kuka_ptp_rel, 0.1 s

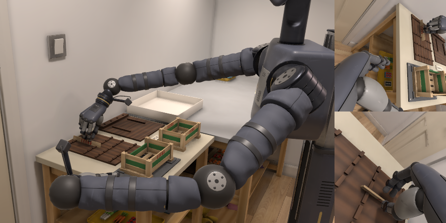R joints 71 18 -76 35 108 -50 -71, 734 -132 43, 20 2 -98, 36 93 9, 13, tips 15 33 125, 24 61 125, 6 61 125, -10 41 66, -21 39 60. L joints 46 39 -27 51 106 -91 15, 567 279 112, -50 -83 -26, -81 33 49, 96, tips 15 12 123, 21 -106 124, 4 -106 125, -13 -107 122, -28 -104 102. Torso joints 635. Camera 314 1068 609, 9 -94 -34, -99 -11 4

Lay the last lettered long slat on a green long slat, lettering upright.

R: PTP_REL {A1 -0.32, A2 -0.53, A3 0.31, A4 -1.03, A5 0.08, A6 0.04, A7 -0.81}
R: GRIP(12.9)
L: PTP_REL {A1 0.01, A2 0.00, A3 0.01, A4 -0.09, A5 0.01, A6 -0.03, A7 -0.07}
